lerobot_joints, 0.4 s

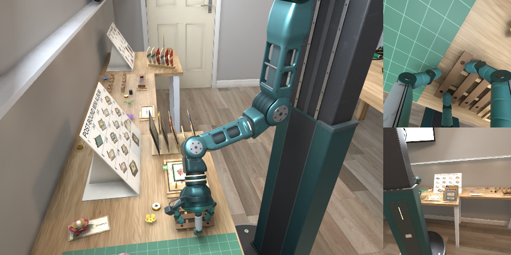R joints 1 -6 86 40 -72 96, 348 64 18, 0 0 -100, -28 -96 0, 60, tips 0 -22 153, 40 23 152, -40 23 153. Torso joints 806. Base. Camera 607 582 709, -36 -78 -52, -91 42 1
{"j1.pos": 0.8, "j2.pos": -6.3, "j3.pos": 86.2, "j4.pos": 40.5, "j5.pos": -72.3, "j6.pos": 95.5, "grip.pos": 40, "thumb_x.pos": 0.0, "thumb_y.pos": -21.9, "thumb_z.pos": 152.5, "index_x.pos": 39.6, "index_y.pos": 22.9, "index_z.pos": 151.8, "middle_x.pos": -40.5, "middle_y.pos": 23.4, "middle_z.pos": 152.5, "t1.pos": 806.4, "forward.pos": 0.0, "left.pos": 0.0, "turn_left.pos": 0.0}

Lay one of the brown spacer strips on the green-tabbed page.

{"j1.pos": 1.0, "j2.pos": -6.2, "j3.pos": 84.7, "j4.pos": 40.8, "j5.pos": -71.4, "j6.pos": 94.5, "grip.pos": 40, "thumb_x.pos": 0.0, "thumb_y.pos": -21.5, "thumb_z.pos": 152.8, "index_x.pos": 39.8, "index_y.pos": 22.5, "index_z.pos": 152.0, "middle_x.pos": -40.5, "middle_y.pos": 23.2, "middle_z.pos": 152.7, "t1.pos": 806.3, "forward.pos": 0.1, "left.pos": 0.0, "turn_left.pos": 0.0}
